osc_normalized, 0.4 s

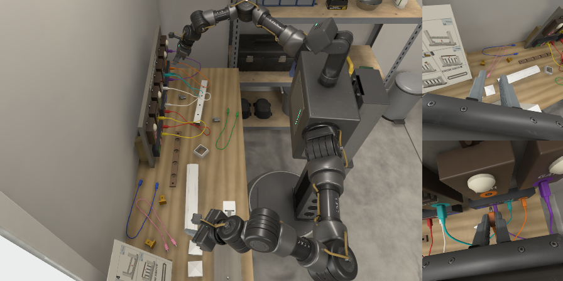R 720 -442 986, 50 4 -87, 9 -100 0, 12. L 490 544 1176, 64 -30 -71, -42 -91 0, 26. Base. Camera 399 878 2101, 5 -58 -81, -100 -9 0

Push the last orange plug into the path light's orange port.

[0.108, -0.003, -0.004, 0.000, 0.000, 0.000, 1.00, 0.000, 0.000, 0.000, 0.000, 0.000, 0.000, 0.52, 0.000, 0.000, 0.000]
